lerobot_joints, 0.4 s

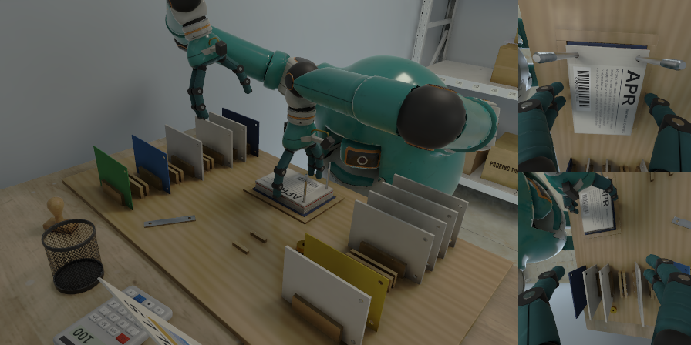R joints 125 83 -60 106 136 -105 70, 388 -198 214, -22 27 -94, 97 -6 -24, 116, tips 0 -67 145, 12 66 146, -12 66 147. L joints 132 41 -76 120 -72 85 108, 328 -19 53, 0 1 -100, 100 1 0, 117, tips 0 68 146, 12 -66 147, -12 -66 147. Torso joints 375. Base. Camera 962 488 512, -62 -62 -48, -71 70 2
{"right_j1.pos": 125.3, "right_j2.pos": 83.5, "right_j3.pos": -59.8, "right_j4.pos": 105.6, "right_j5.pos": 136.0, "right_j6.pos": -105.0, "right_j7.pos": 69.9, "right_grip.pos": 92, "right_thumb_x.pos": 0.0, "right_thumb_y.pos": -67.2, "right_thumb_z.pos": 145.2, "right_index_x.pos": 11.5, "right_index_y.pos": 66.3, "right_index_z.pos": 146.4, "right_middle_x.pos": -11.5, "right_middle_y.pos": 65.8, "right_middle_z.pos": 146.6, "left_j1.pos": 132.1, "left_j2.pos": 40.8, "left_j3.pos": -76.3, "left_j4.pos": 120.3, "left_j5.pos": -71.5, "left_j6.pos": 85.4, "left_j7.pos": 108.4, "left_grip.pos": 92, "left_thumb_x.pos": 0.0, "left_thumb_y.pos": 67.7, "left_thumb_z.pos": 145.8, "left_index_x.pos": 11.5, "left_index_y.pos": -66.1, "left_index_z.pos": 146.8, "left_middle_x.pos": -11.5, "left_middle_y.pos": -65.7, "left_middle_z.pos": 147.2, "t1.pos": 374.8, "forward.pos": 0.0, "left.pos": 0.0, "turn_left.pos": 0.0}

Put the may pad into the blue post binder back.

{"right_j1.pos": 125.3, "right_j2.pos": 83.3, "right_j3.pos": -59.9, "right_j4.pos": 105.5, "right_j5.pos": 136.0, "right_j6.pos": -105.0, "right_j7.pos": 69.9, "right_grip.pos": 92, "right_thumb_x.pos": 0.0, "right_thumb_y.pos": -67.8, "right_thumb_z.pos": 145.3, "right_index_x.pos": 11.5, "right_index_y.pos": 65.9, "right_index_z.pos": 146.2, "right_middle_x.pos": -11.5, "right_middle_y.pos": 65.9, "right_middle_z.pos": 147.2, "left_j1.pos": 137.4, "left_j2.pos": 44.9, "left_j3.pos": -69.8, "left_j4.pos": 115.5, "left_j5.pos": -62.4, "left_j6.pos": 92.3, "left_j7.pos": 103.6, "left_grip.pos": 85, "left_thumb_x.pos": 0.0, "left_thumb_y.pos": 62.5, "left_thumb_z.pos": 145.8, "left_index_x.pos": 11.5, "left_index_y.pos": -62.0, "left_index_z.pos": 146.8, "left_middle_x.pos": -11.5, "left_middle_y.pos": -62.7, "left_middle_z.pos": 147.2, "t1.pos": 374.8, "forward.pos": 0.0, "left.pos": 0.0, "turn_left.pos": 0.0}
